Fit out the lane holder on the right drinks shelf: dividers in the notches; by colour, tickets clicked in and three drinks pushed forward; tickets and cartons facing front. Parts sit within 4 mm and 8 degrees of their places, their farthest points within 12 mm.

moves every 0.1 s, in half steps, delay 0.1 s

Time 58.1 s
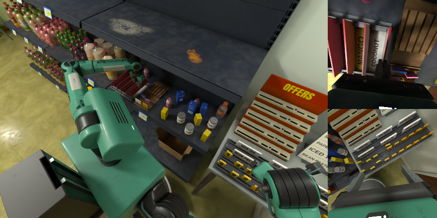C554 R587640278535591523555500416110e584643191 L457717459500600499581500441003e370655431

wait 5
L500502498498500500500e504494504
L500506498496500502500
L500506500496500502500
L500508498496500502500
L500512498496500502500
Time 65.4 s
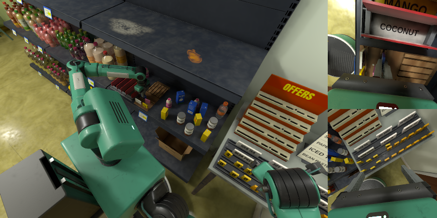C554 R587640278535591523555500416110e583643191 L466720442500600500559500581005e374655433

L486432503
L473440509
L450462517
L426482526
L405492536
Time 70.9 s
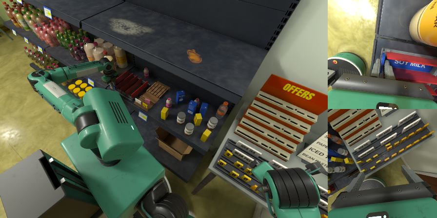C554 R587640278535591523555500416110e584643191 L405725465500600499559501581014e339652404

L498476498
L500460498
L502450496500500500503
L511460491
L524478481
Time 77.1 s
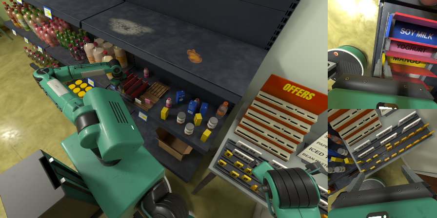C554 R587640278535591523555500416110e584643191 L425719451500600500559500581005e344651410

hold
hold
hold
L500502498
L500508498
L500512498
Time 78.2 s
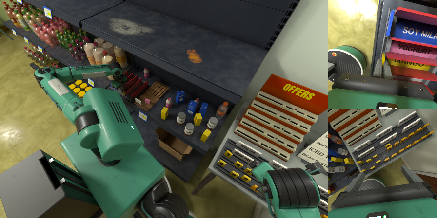C554 R587640278535591523555500416110e584643191 L425724451500600500559500581005e344651411

L500512498
L500510498
hold
hold
L500512498
L500518498
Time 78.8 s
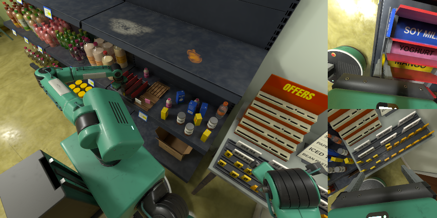C554 R587640278535591523555500416110e584643191 L426725450500600500559500581005e345651411

L500524498
L500528498
L498530498
hold
hold
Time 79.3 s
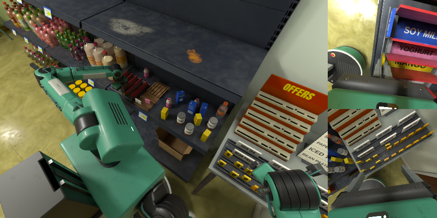C554 R587640278535591523555500416110e584643191 L426726450500600500559500581005e345651411

hold
L498516498
L498508498
L500502498
L500496498
hold
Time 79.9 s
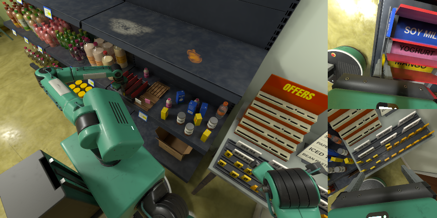C554 R587640278535591523555500416110e584643191 L426726450500600500559500581005e345651411

hold
hold
L500496500500500498510
L500496500500500498509
L498494498
L498488498e498506500
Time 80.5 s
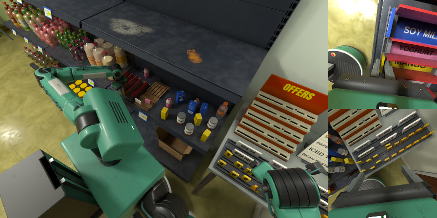C554 R587640278535591523555500416110e584643191 L426725451500600500559500581014e344651411

L498476498e498506500
L500460498e498502500
L502448498500502500503e498500500
L508458495500510500500e505500506
L515478492500522500500e509502511
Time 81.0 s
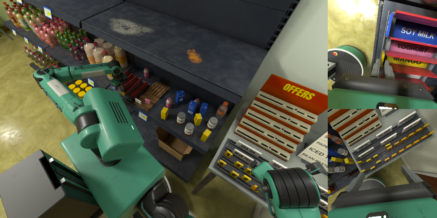C554 R587640278535591523555500416110e584643191 L426716450500600500561500579017e344652410

L531492487500542500500
L542496479500560500500
L554498474500576500500
L562498473500586500500
L564498473500588500500
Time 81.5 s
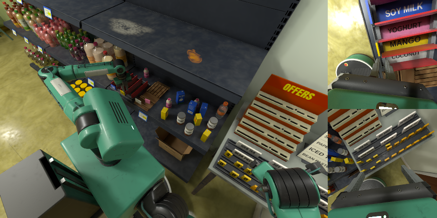C554 R587640278535591523555500416110e584643191 L437715446500600499592500539017e351652417

L563498471500588500500
L563498471500588500500e551500541
Re496496498 L563498471500588500500e552496539
L563500471500588498500
L564498473500588498500
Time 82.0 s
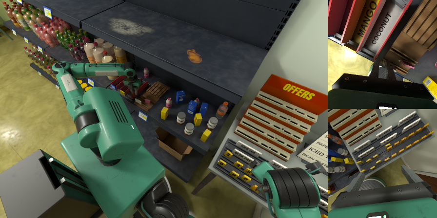C554 R587640278535591523555500416110e583643191 L456715438500600499587499451017e365653428

L562498473500588500500
L563498471500590500500
L563498471500590498500e566500531
L562498473500588498500e567494529
L562498473500588500500
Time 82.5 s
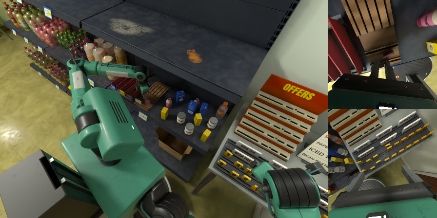C554 R587640278535591523555500416110e583643191 L473714431500600499522499403017e381653437

L560498474500584500500
L550498477500572498500
L540498482500558498500
L525498487500538500500
L513500493500520500500
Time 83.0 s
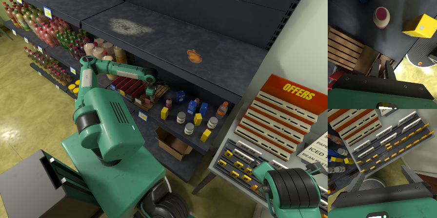C554 R587640278535591523555500416110e583643191 L486714426499600498463498407017e395653441

hold
L500498498
hold
hold
L488500503502502500500
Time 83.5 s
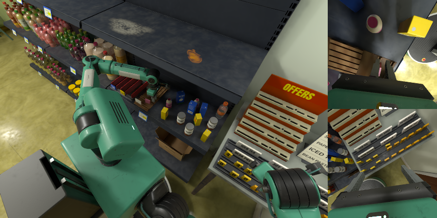C554 R587640278535591523555500416110e583643191 L487714425500600498460498408017e396653441

L475500511
L456498519
L442500524
L448506522500502500500
L465514516
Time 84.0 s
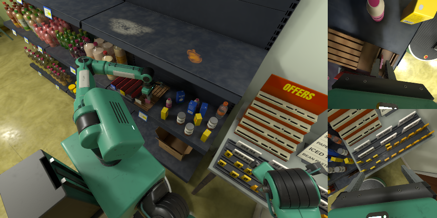C554 R587640278535591523555500416110e583643191 L476715430500600499459499409017e384654438

L485532508e485504496
L494546503e500508500
L498542498e502508502
L500528498e502508502
L500512500e504504502
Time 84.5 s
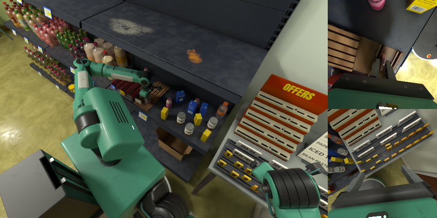C554 R587640278535591523555500416110e583643191 L474725431500600499458499409017e383656437

Le504500502
hold
L500496498500500498483
hold
L498498498500500500500
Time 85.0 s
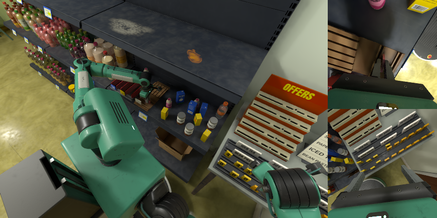C554 R587640278535591523555500416110e583643191 L474725431500600499458499409005e383656437

hold
hold
hold
L498490500
L498478500
L498456500
